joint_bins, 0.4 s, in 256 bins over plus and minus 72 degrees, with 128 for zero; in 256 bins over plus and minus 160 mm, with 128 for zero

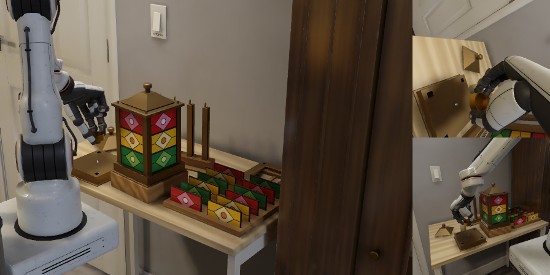R joints -55 -1 134 -77 40 56, 423 306 124, 23 -33 -92, 82 57 0, 39, tips 21 37 176, 34 96 178, 8 97 177, -14 60 79, -31 59 72. Torso joints 477. Base. Camera -649 -1172 850, 68 63 -38, 69 -73 1

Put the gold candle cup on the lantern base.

128 138 132 109 123 154 45 128 128 128 128 128 128 128 128 128 128 128 128 128 128 128 128 128 128 128
